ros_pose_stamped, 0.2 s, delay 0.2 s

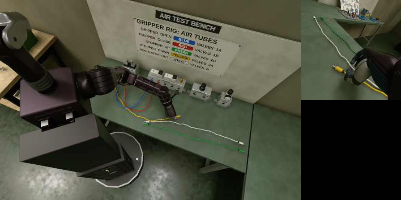R 7 -516 51, -1 -35 -94, -99 15 -4, 8, tips 15 25 91, 15 54 92, 6 37 62, -8 34 56, -18 33 50. Base. Camera -328 -222 1046, 44 -16 -89, -33 -94 1
pose: {position: {x: 0.0070, y: -0.5159, z: 0.0506}, orientation: {x: 0.639, y: -0.748, z: 0.131, w: 0.119}}
gripper: {position: 0.0081}
thumb: {thumb_x: 0.0148, thumb_y: 0.0247, thumb_z: 0.0905}
index: {index_x: 0.0147, index_y: 0.0541, index_z: 0.0916}
middle: {middle_x: 0.0055, middle_y: 0.0367, middle_z: 0.0621}
ring: {ring_x: -0.0085, ring_y: 0.0336, ring_z: 0.0555}
little: {little_x: -0.0178, little_y: 0.0333, little_z: 0.0496}
base: {forward: 0.0000, left: 0.0000, turn_left: 0.000}

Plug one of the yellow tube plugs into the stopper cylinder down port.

pose: {position: {x: 0.0054, y: -0.5261, z: 0.0007}, orientation: {x: 0.636, y: -0.751, z: 0.127, w: 0.120}}
gripper: {position: 0.0082}
thumb: {thumb_x: 0.0150, thumb_y: 0.0245, thumb_z: 0.0909}
index: {index_x: 0.0151, index_y: 0.0543, index_z: 0.0916}
middle: {middle_x: 0.0055, middle_y: 0.0367, middle_z: 0.0622}
ring: {ring_x: -0.0085, ring_y: 0.0335, ring_z: 0.0555}
little: {little_x: -0.0184, little_y: 0.0333, little_z: 0.0490}
